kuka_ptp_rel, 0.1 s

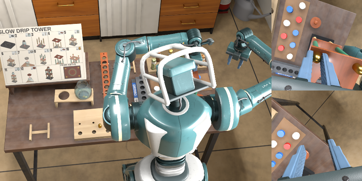R joints 110 72 -115 97 -85 84 -121, 439 -418 220, -1 0 -100, -58 -81 0, 44. L joints 100 -10 -84 79 -82 87 4, 367 -178 313, 1 -16 -99, -100 -7 1, 16. Torso joints 414. Base. Camera -739 278 1708, 58 -9 -81, -12 -99 3

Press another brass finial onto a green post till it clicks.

L: PTP_REL {A1 -0.09, A2 0.06, A3 -0.08, A4 0.17, A5 -0.11, A6 -0.15, A7 0.08}
L: GRIP(33.0)
